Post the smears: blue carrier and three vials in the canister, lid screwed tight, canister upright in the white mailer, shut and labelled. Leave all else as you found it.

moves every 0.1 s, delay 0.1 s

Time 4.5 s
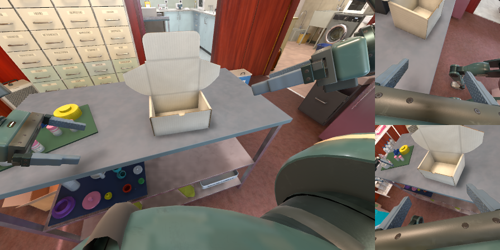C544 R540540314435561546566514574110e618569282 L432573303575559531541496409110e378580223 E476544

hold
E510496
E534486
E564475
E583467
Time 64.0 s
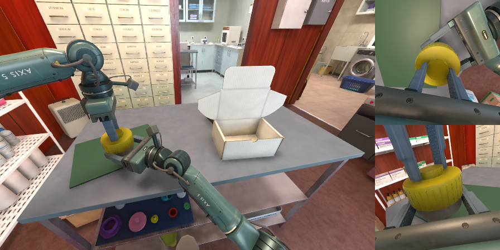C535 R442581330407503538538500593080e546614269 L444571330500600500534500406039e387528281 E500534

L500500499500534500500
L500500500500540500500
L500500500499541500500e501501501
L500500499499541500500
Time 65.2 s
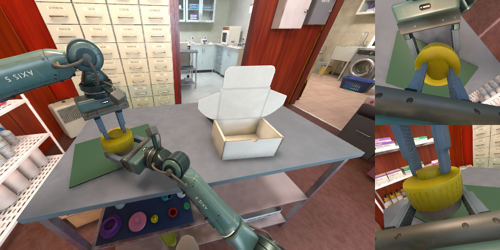C535 R442581330409503540540499591080e544615267 L444570330500600501426501433039e387531282 E500534

hold
hold
hold
hold
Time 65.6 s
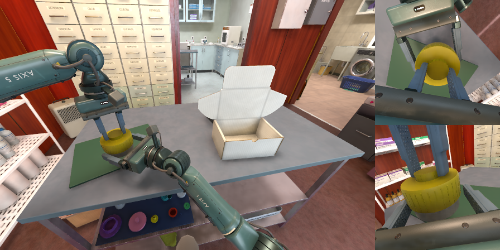C535 R442580330408503539539500592102e545614268 L444571329500600500423500436039e388531282 E500534

hold
R502500499
R511500495
R522499490
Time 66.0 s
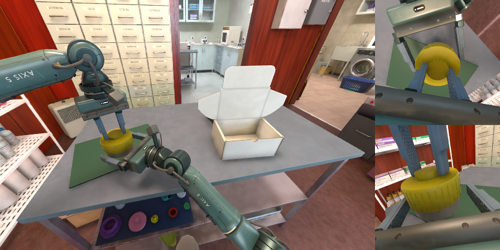C535 R442581330408503538538500592110e546614269 L444571329500600500423500436039e388531283 E500534

R532498487
R538497487500500499460 L500499500500501500500
R542495491496502496460 L500496500500505500500
R544493495492505491460 L500492500500510500500
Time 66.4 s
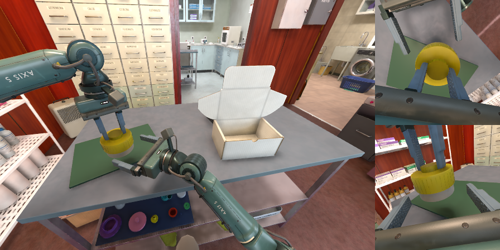C535 R455580325408504538538500592108e556617264 L444571330500600500423500436039e388531282 E500534

R548491500490508487460 L500487500500516500500
R551489504489510485460 L500483500500521500500e503493501
R552488505488510485460 L500481500500523500500e503490500
R553488505487510485468 L500482500500523500500e503488499
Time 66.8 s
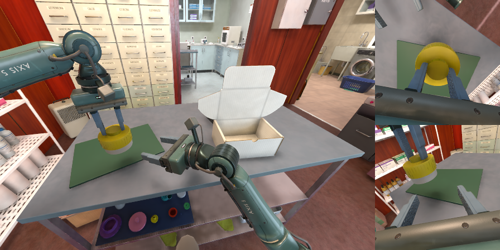C535 R475577324415525546548505587072e564616266 L444566330500600500411500455039e388530283 E500534

R553488505487510484500 L500486500499518501500e503487498
R553487504487510484500 L500491500499512501500e503491499
R554487503487510484500e525465533 L500495500500506500500
R554487503487510484500e540455530
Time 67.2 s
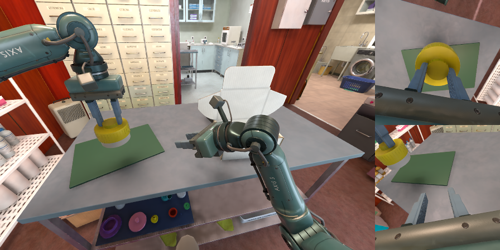C535 R498572326431552550562508578040e572606279 L444560330499600499402499481039e390525282 E500534

R555486503487510484500e550446525
R555486502487510485500e551443516
R554486501487510485500e548443507
R551487501488510486500e542446500
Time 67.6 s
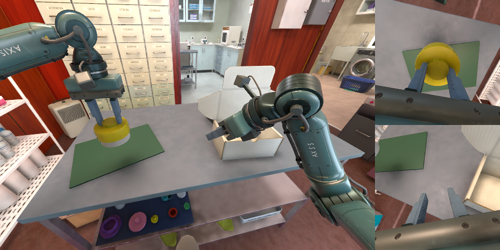C535 R521567327453575546574505567040e591585289 L444559330500600500401499483039e390525282 E500534

R540490500491508489500e531458496
R527493500494505492500e521471495
R514496500497502496500
hold
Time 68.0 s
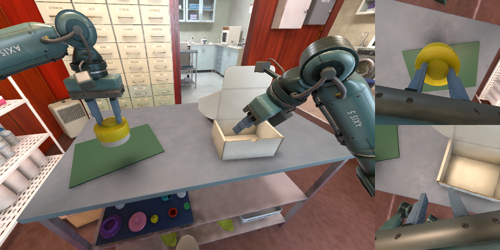C535 R539563327472588539582500558040e606566288 L444559330499600500402499483039e390525282 E500534

hold
hold
hold
B500498501
B500494501
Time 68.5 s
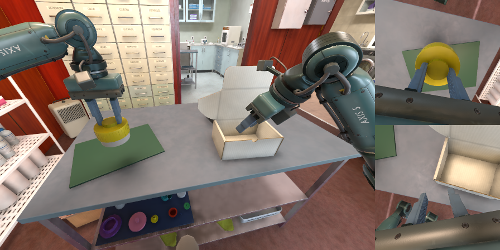C535 R540563327473588539582500557040e606565287 L444559330500600500402499483039e390525282 E500534

B501489502
B501485503
B501482504
B502478505
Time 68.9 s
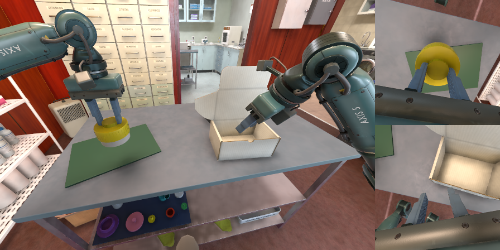C535 R540563327473588539582500557040e605565287 L444559330500600500402500483039e389525282 E500534

B502475505
B502472506
B502469507
B503467507
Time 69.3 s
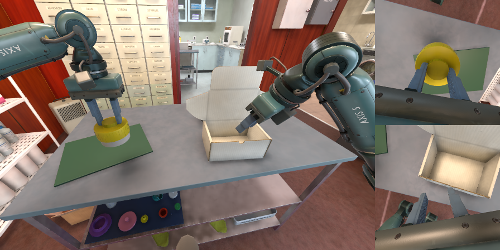C535 R540563327473588539582500557040e605565287 L444559330500600500402499483039e388525283 E500534

B503464507
B503463508
B503463508
B503462508
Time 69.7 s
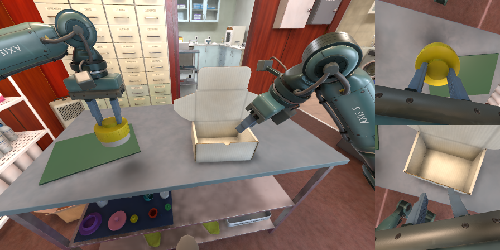C535 R540563327473588539582500557040e604565287 L444559330499600500402499483039e388525283 E500534

B502462508
B502463509
B503464508
B503466507
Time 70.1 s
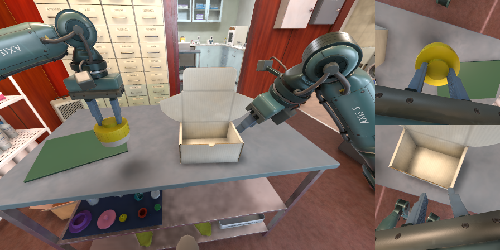C535 R540563327473588539582500557040e604566287 L444559330499600500402499483039e388525283 E500534

B503467507
B502469507
B502472506
B502476505
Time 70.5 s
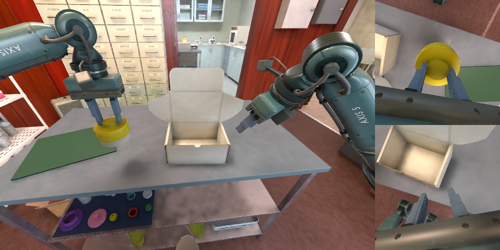C535 R540563327473588539582500557040e605565287 L444559330499600500402499483039e388525282 E500534

B502478505
B501482504
B501486503
B500491502
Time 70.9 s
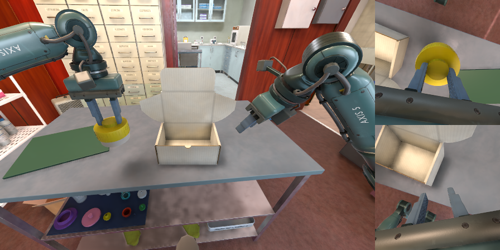C535 R540563327473588539582500557040e606566287 L444559330499600500402499483039e389525282 E500534

B500495501
hold
hold
R500498501498504499496e501491502 L511501503
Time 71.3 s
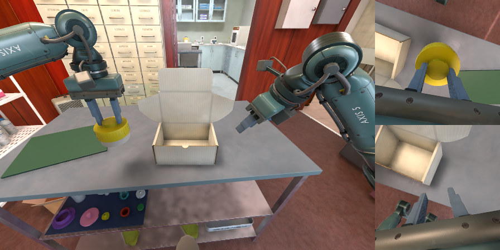C535 R540563327473588539582500557040e606565287 L444559330499600500402499483039e390525282 E500534

R501495501495508499500e501482504 L525501505
R502492502492512499500e501474505 L537502508
R502489503489517498500e497466508 L545503510
R501486503486522497500e493460510 L548504510
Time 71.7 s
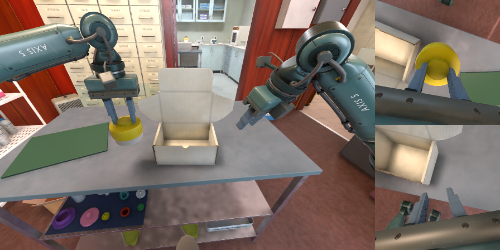C535 R540560328480592534589503545036e606559289 L456560332499600499402499483039e396524287 E500534

R501484503484526497500 L549504510
R501483504483527497500e487459508 L549503511
R501484506482528497500e490452502 L549503511
R503483507484529498500e488455500 L548503510
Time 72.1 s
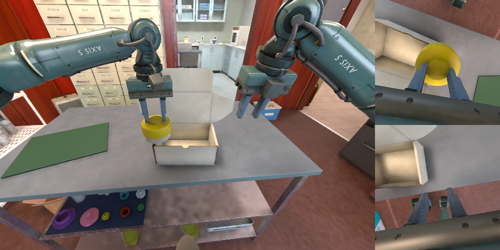C535 R541554330495599514600504507036e602542293 L478562337499600499402499483039e413522297 E500534

R501484509485530499500e487463499 L547503510
R500486511489530503500e490469497 L538503508
R499487514492531505500e493472494 L527501506
R500487516494533506500e495474492 L515500503
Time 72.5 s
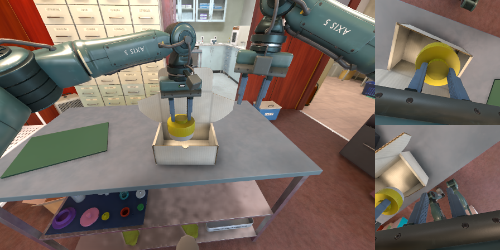C535 R541547334496600496592502461036e597525293 L496563341499600499402499483039e431521302 E500534

R500488517494533506500e493476493
R500489518494532506500e492484497
R500489519494530505500 L499499500500500499500
R500491516495526504500
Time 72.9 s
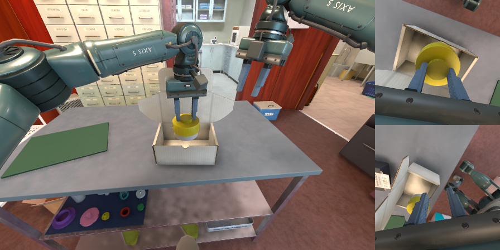C535 R541542342484598491563503422036e593515290 L498564341500600500402500483039e435522303 E500534

R500493513496522504500
R500495510497516503500
R500497507498511502500
R500498503499506501500
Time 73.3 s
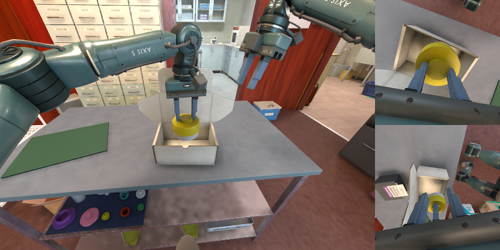C535 R541539347477597491537500407036e590514292 L498564341500600500402500483039e435522303 E500534

hold
hold
hold
L500504508
L499511516
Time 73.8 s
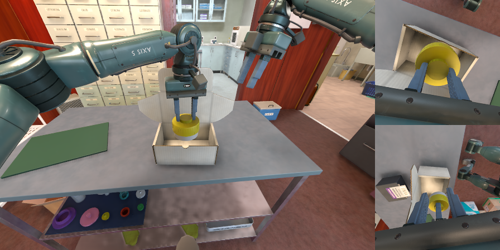C535 R541539347476597491533500406036e590514292 L498564341500600500402500483039e435522303 E500534

L499523514
L500533508
L500537503
L500538501
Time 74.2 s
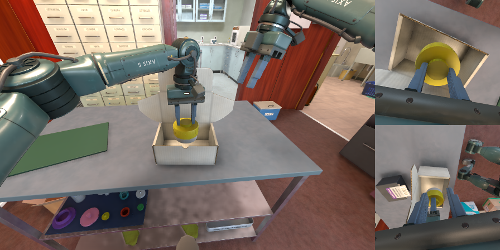C535 R541539347476597491534500406036e590514292 L498573347500600500402500483039e436527305 E500534

L500532501
L500525500
L500517500
L500513500
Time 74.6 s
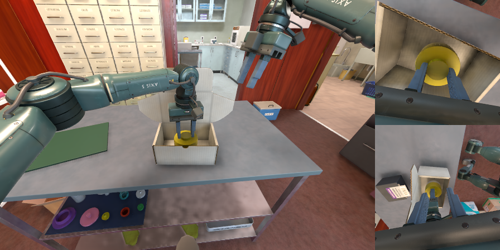C535 R541539347476597491534500406036e590514292 L498587347500600500402500483039e435534306 E500534

L500507500
L500503500500501500517
hold
hold
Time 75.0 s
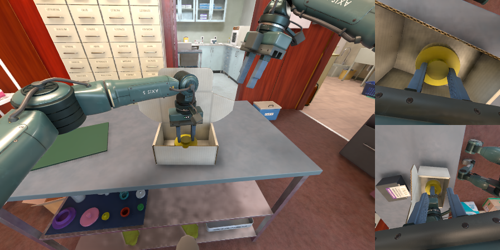C535 R541539347476597491534500406036e590514292 L498591347500600500401500483044e435536306 E500534

hold
hold
hold
L500488499
L499475497
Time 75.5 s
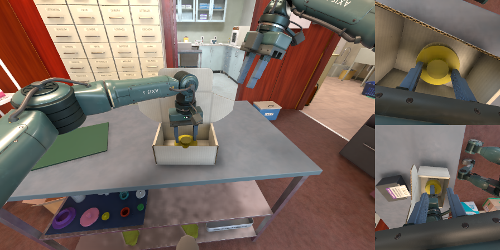C535 R541539347476597491534500406036e590514292 L498591347500600500401500483056e435536306 E500534

R500500500 L495463490
L490458484500498500480
L478461485498492498500e475478490
R499500500500500501500 L467465488496486496500
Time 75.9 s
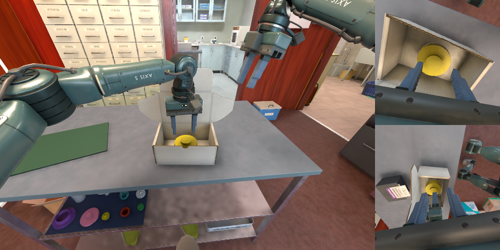C535 R541539347476597491534500406036e590514292 L496577343500600500402500482053e431529305 E500534

R498500502499501504500 L458469491495482495500
R496500504499502509500 L457473495495480494500
R494499507498504515500 L461477500494478494500
R491498510497505520500 L467481505494477494500
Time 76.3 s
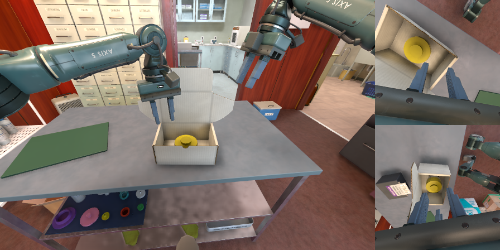C535 R540539348469595491532501405036e591515292 L480563339509600495409506458036e415523299 E500534

R489498513496506525500 L472483509493475493500
R487497515495507530500 L474484512492472492500
R487496516495508532500 L475485515493471491500
R488495517495509533500 L476486517493471491500
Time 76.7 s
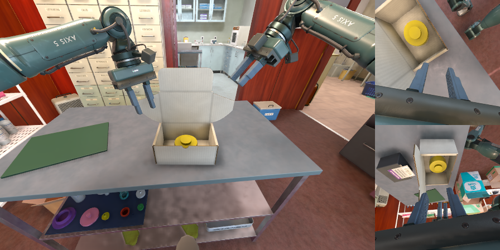C535 R535538353437577489522505403036e595524294 L467555343522597491432509427036e406524294 E500534

R488494516495509532500 L478487519493471492500
R490494516495508531500 L481490521493471492500
R492495514496507527500 L487496529493474492500e504499502
R494496512497506522500 L492502536494478493500
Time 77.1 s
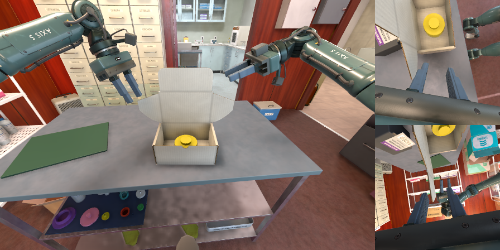C535 R529535361406533496506503400036e601541294 L456549352540591495476505403036e402524292 E500534

R496497509498504517500 L498505534496483496500
R498498506498503511500 L501507525498489498500
R498499503499501506500 L501504513499494499500
L500501504
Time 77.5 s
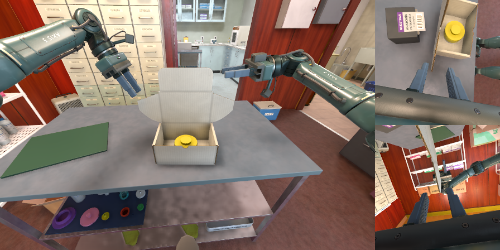C535 R527534364401512500500500400036e602546293 L455551364546589499498500400036e408525296 E500534

R500500500500500500500
hold
R500500500
hold
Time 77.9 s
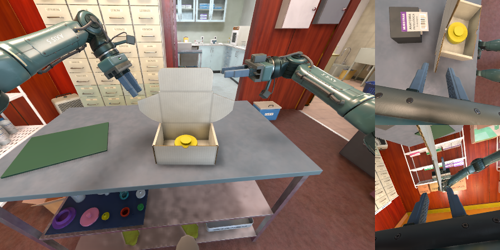C535 R527534364401510500500500400036e601547294 L455551365547588500500500400036e409525297 E500534

R495500500 L502504500
R487500501 L505512501
R480501501 L507519501
R477502501 L509521500
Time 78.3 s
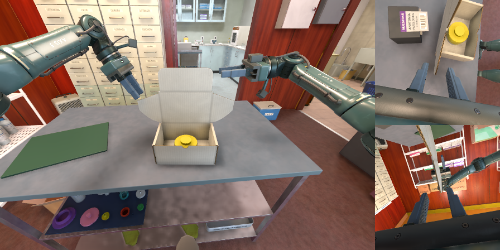C535 R524534365401510500500500400036e601547294 L456554366547588500500500400036e409526297 E500534

R478502501 L510519500
R481502500 L509518500
R486502500 L506513500
L503506500
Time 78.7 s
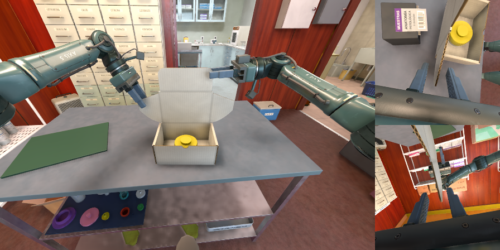C535 R515535364401510500500500400036e597547296 L460563366547588500500500400036e408530297 E500534

R499500500
hold
R500500500500500500474 L500499500500500500474
hold
hold
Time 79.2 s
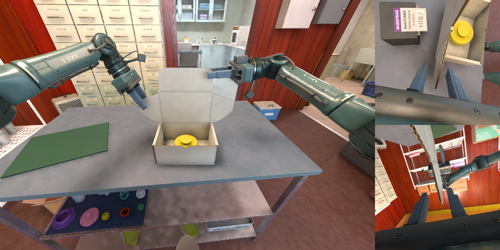C535 R514535365401510500500500400034e597547297 L461563366547588500500500400032e408531297 E500534

L500500500
hold
hold
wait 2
R500500500500500500497 L500500500500500500497
